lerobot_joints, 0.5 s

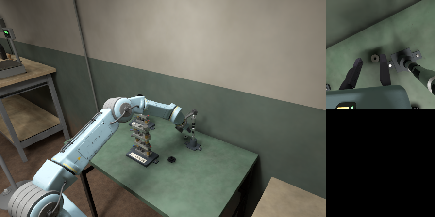R joints -9 65 -21 59 -150 -28 7, 844 -20 69, 57 -11 -82, -21 -98 -1, 43. Torso joints 493. Base. Camera -26 -592 767, 67 58 -47, 63 -77 -5
{"j1.pos": -9.0, "j2.pos": 65.5, "j3.pos": -20.7, "j4.pos": 58.8, "j5.pos": -150.2, "j6.pos": -27.5, "j7.pos": 7.1, "grip.pos": 60, "t1.pos": 493.4, "forward.pos": 0.0, "left.pos": 0.0, "turn_left.pos": 0.0}

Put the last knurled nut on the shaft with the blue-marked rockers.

{"j1.pos": -10.6, "j2.pos": 67.3, "j3.pos": -24.1, "j4.pos": 59.1, "j5.pos": -143.5, "j6.pos": -26.1, "j7.pos": 2.3, "grip.pos": 60, "t1.pos": 492.4, "forward.pos": 0.2, "left.pos": 0.0, "turn_left.pos": 0.0}
